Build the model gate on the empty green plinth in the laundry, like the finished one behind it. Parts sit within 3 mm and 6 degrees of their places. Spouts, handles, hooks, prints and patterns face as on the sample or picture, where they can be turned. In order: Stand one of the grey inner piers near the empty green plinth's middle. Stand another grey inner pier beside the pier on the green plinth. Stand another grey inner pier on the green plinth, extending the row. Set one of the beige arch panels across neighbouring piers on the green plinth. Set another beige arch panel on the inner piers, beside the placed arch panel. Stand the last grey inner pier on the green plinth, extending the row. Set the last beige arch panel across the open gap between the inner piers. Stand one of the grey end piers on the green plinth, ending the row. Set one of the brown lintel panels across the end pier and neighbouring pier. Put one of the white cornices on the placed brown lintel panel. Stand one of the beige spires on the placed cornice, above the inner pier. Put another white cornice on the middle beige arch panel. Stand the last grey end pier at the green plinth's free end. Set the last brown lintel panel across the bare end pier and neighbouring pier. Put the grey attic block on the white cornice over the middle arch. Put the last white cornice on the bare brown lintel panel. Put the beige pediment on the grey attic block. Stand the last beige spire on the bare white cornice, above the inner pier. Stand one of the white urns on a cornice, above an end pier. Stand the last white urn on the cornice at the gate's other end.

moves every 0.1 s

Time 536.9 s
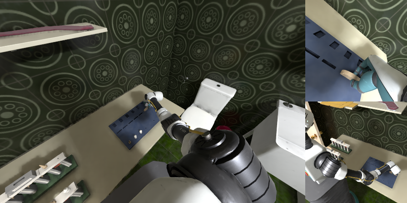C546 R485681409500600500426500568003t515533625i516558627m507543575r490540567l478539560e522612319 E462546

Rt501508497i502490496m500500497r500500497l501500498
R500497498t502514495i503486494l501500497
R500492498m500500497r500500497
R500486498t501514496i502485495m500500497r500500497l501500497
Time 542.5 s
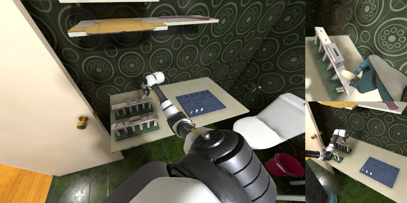C546 R483639409500600500428500570002t516534624i516557626m507545563r490543556l478542551e529611321 E462546

R473485493501514499500
R466489491501517499500
R463492491500519499500
R462496491500520499500
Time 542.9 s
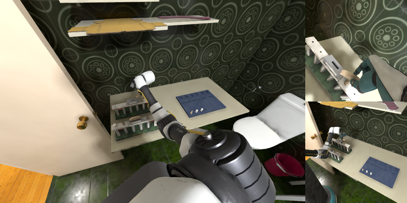C546 R473635407500600500443500582002t516534624i516557626m507545563r490543556l478542551e514612317 E462546

R463500491501520499500
R467507492501518499500
R471514493501515500500
R483517495501509500500
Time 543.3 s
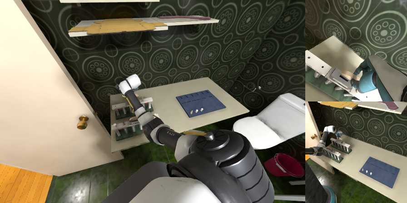C546 R457638404501600500470500595002t516534624i516557626m507545563r490543556l478542551e498611312 E462546

R493516497500504500500
R499509498
hold
R500498499501500500500
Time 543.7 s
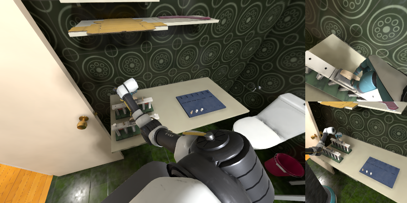C546 R455643403501600500473500596002t516534624i516557626m507545563r490543556l478542551e497612310 E462546

hold
hold
R499500498500500499500
R499502499500500498500
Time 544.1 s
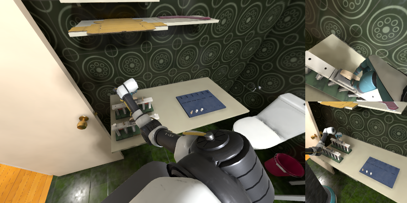C546 R455643403502600501474500596002t516534624i516557626m507545563r490543556l478542551e497612310 E462546

R499503499
R500502499
R500503498
R500503498
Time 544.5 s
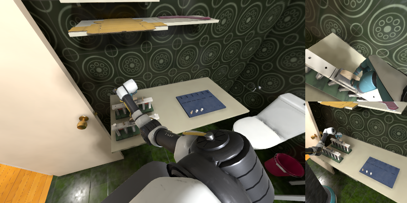C546 R455645403503600501474500596002t516534624i516557626m507545563r490543556l478542551e496612310 E462546

hold
R500499498
hold
hold
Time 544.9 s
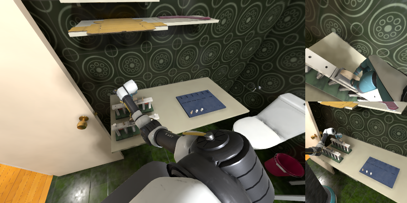C546 R455646403503600501474500596002t516534624i516557626m507545563r490543556l478542551e496612310 E462546

R500499499t501511497i502490497
Rt500504499i500496499
R500498498t500499500i500501500
R500495498t500497500i499503500
R500488499t500495500i499504500
R501481499t500499500i500502500m500500502r500499502l500499501
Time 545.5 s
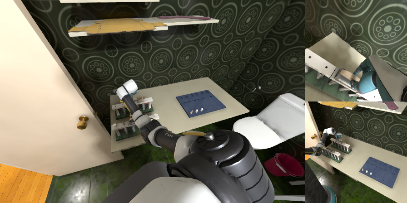C546 R455644403503600501474500596007t515531624i515560626m507545563r490543556l478542551e496612310 E462546

R509478498t500493500i499508499m500499505r500498504l500499504
R520480497t500495500m500499504r500499503l500499503
R536489497500499501500i500506500m499499507r500499506l501499505
R549500496499499502500r500499505
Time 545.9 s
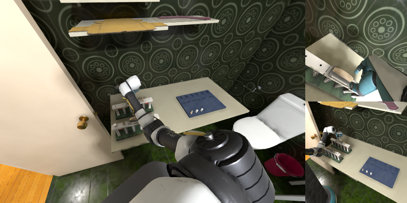C546 R463638403503600501473500596015t515525624i515568625m507543568r490541560l478540555e502614311 E462546

R556507497499500502500m500500505r500500504l500501503
R556509498499500502500r500500502l500500502
R556509500500500502500m500500502r500500502
R555509500500500502500
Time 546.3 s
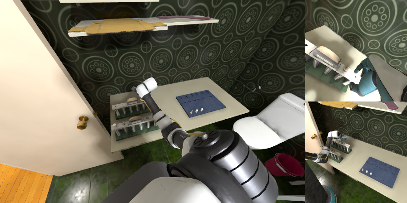C546 R486642402500600500473500596016t515525624i515569626m507543573r490541565l478540558e526620311 E462546

R555509501499500502500m500500501r500499501l501500501
R555509501499500502500
R556509502499499502500l500499501
R556510502500499502500l500499501
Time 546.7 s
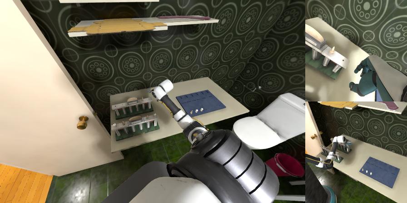C546 R509647403497600499472500596016t515525624i515569626m507543574r490540566l479539559e554615310 E462546

R555509502500500502500
R555509502499500502500
R556509501499500502500
R556510501500500502500
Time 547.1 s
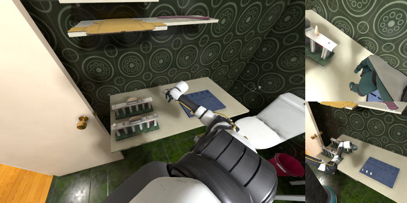C546 R532651404494600498472500596016t515525624i515569626m507543574r490540566l479539560e577601309 E462546

R555510499500500502500
R556510498499500502500
R556510496499500502500
R553509494500500502500
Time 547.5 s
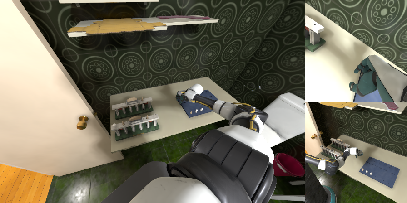C546 R553656404491600497472500596016t515525624i515569626m507543574r490540566l479539560e591582309 E462546

R544507491500500502500
R535505489
R530505488499500501500
R532510485
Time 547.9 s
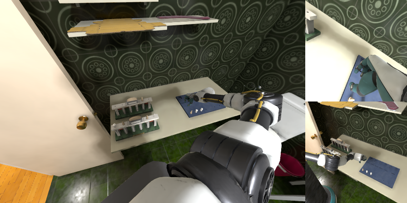C546 R571660401488599497471500596016t515525624i515569626m507543574r490540566l479539560e593567312 E462546

R536518482500500501500
R530525484
R517528489
R505527494
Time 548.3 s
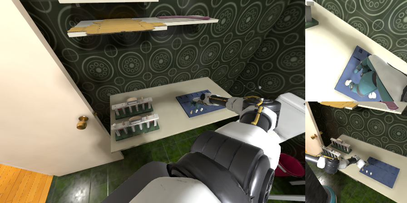C546 R585670395487599497471499596016t515525624i515569626m507543574r490540566l479539560e593576308 E462546

R499524497
R497520498500500500500
R497517499
R498511499500500500500
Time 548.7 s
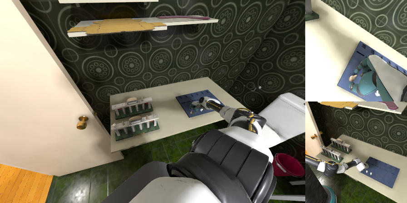C546 R585679394487599496471500596016t515525624i515569626m507543574r490540566l479539560e588589306 E462546

R498504499
hold
hold
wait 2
R498497499
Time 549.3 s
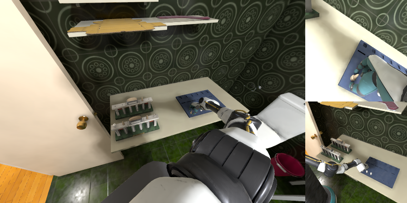C546 R585682394486599496471500596016t515525624i515569626m507543574r490540566l479539560e587591306 E462546

R497496499
hold
hold
hold
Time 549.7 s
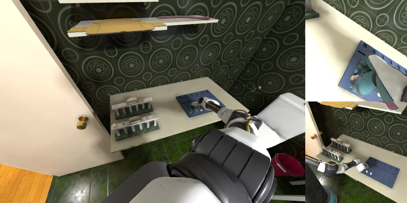C546 R585681395486599496471500596016t515525624i515569626m507543574r490540566l479539560e587591306 E462546

R498499498t500504500i500494500
R498500498
Rt500504500i500494499
Rt500504500i500494500
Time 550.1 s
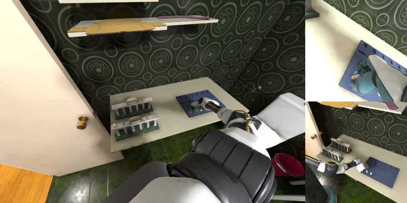C546 R585682394486599496471500596009t515529624i515562625m507543574r490540566l479539560e587591306 E462546

R499498499t500504500i500495500
Rt500504500i501495500
Rt500501500i500500499
R498497499t500503499i501494498l500500499
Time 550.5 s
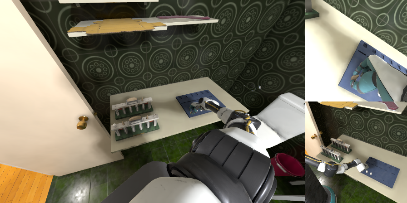C546 R585682394486599496471500596005t515531624i516560626m507543574r490540566l479539560e587592306 E462546

R499493499t500507498i501490497m500500497r500501498l501501498
R498488499t501511496i502487496r500500497l501500497
R494481499i502489497m500500497r500500497l501500497
R488477498500501500500t501512497m500500497r500500497
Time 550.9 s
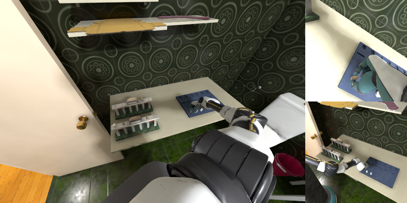C546 R583677395486599496471500596004t515532624i516558625m507543571r490540563l479539556e590587306 E462546

R477477499500502499500m500500497r500500497l501500498
R466480499500503500500t501511497m500500497r500500497l500500498
R459482499500504500500
R457484498500505500500i501489496m500500497r500501497l500500498
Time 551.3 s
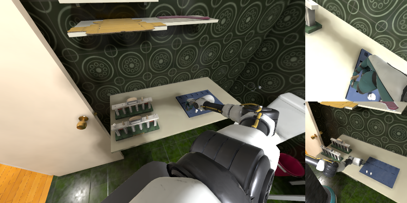C546 R570670395487599497475500597004t515532624i516558626m507544567r490540560l479539554e594579305 E462546

R455486498500505500500
R452486497500505501500m500500497l500501498
R447484496500505501500t502511497r499501498
R445483495500505500500
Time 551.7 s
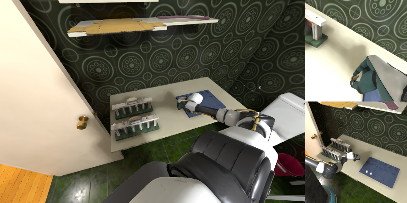C546 R550664394486599497482500598004t515532624i516558625m507544564r490541557l479540552e593585302 E462546

R445483495501505500500m500501498r500501499l500501499
R445484495501505500500
R445485495500505500500r500502499l500501499
R444484495500506500500
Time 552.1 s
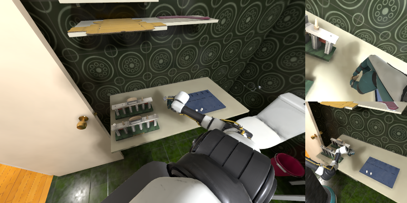C546 R527658392486599499490499600004t516532624i516558625m507545562r490543556l478541551e582603300 E462546

R444484494500506500500
R445485494500505500500
R445485494499505500500
R445485494500505500500
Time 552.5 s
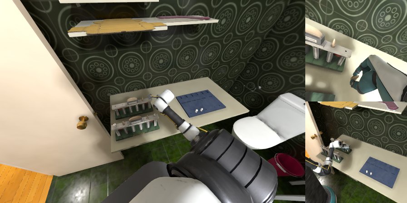C546 R505652390486599500498500600004t516532624i516558625m507545562r490543556l478541551e557621298 E462546

R445485495500505500500
R446485495500505500500
R446484496500505500500
R445484497500505500500
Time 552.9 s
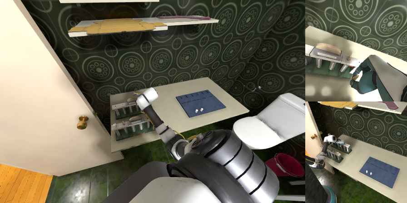C546 R482646389486599501506500600004t516532624i516558625m507545562r490543556l478541551e527627297 E462546

R445484498500506499500
R446484499500506499500
R445484501500505500500
R446484504501505500500
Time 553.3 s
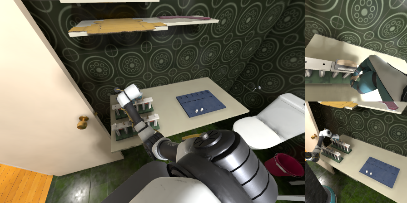C546 R459640390486599502513500599004t516532624i516558625m507545562r490543556l478541551e501622298 E462546

R447485508501506500500
R449491511500505500500
R452499513500505501500
R463515511501504501500
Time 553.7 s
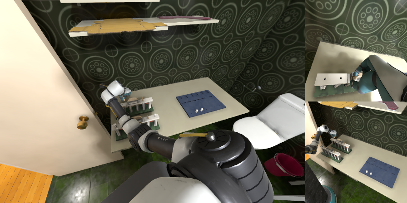C546 R439638395487599503521500598004t516532624i516558625m507545562r490543556l478541551e484609302 E462546

R474530508501503500500
R487534503
R496525500
R500514499
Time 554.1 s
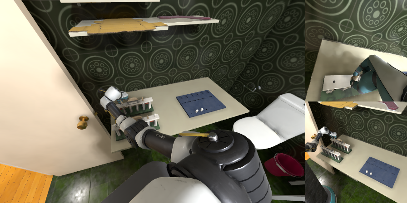C546 R434650397487599504523499597004t516532624i516558625m507545562r490543556l478541551e481604305 E462546

hold
hold
hold
R501499498
hold
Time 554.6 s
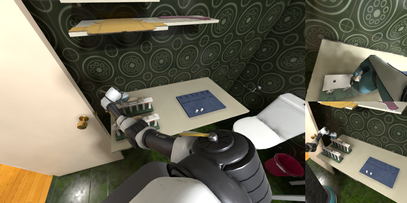C546 R434651397487599504523499597004t516532624i516558625m507545562r490543556l478541551e481605305 E462546

hold
R500499500
R501501500
R501501500
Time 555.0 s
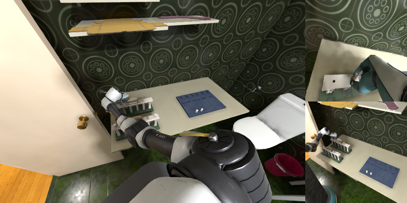C546 R434652397487599504523499597004t516532624i516558625m507545562r490543556l478541551e481605305 E462546

R501502500
R500502500t501510497i502492497
R500503499t501506498i501495498
Rm500500501r500500501l501500501
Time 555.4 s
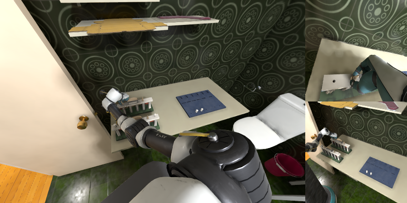C546 R434653397487599504523499597005t516532624i516559625m507545562r490543556l478541551e482604305 E462546

Rt500505499i500496499m500500502r500499502l501500502
Rm500500503r500499502l501499502
Rr500499502
Ri501494499m500500502
